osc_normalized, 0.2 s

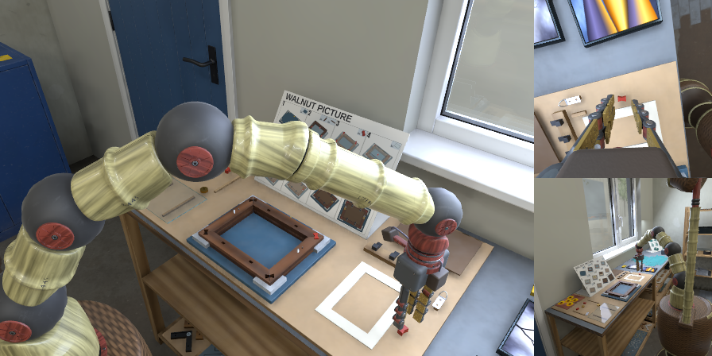R 553 -480 857, 0 0 -100, -97 23 0, 34. Camera -37 -628 1597, 61 54 -58, 66 -75 -2

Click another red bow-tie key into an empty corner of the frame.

[0.001, 0.000, -0.030, 0.000, 0.000, 0.000, 0.49]
